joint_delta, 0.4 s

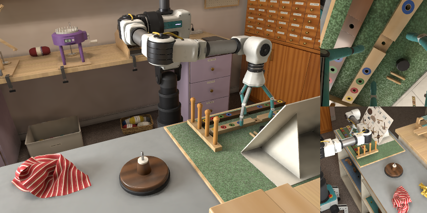R joints 90 2 -94 95 86 -86 93, 502 177 45, 0 0 -100, 100 1 0, 117, tips 0 -29 199, 71 42 199, -72 41 199. Torso joints 318. Base. Camera 1261 -475 588, -85 28 -46, 34 94 -6

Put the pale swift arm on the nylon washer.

R489499479496487521495501t500500500i500500500m500500500
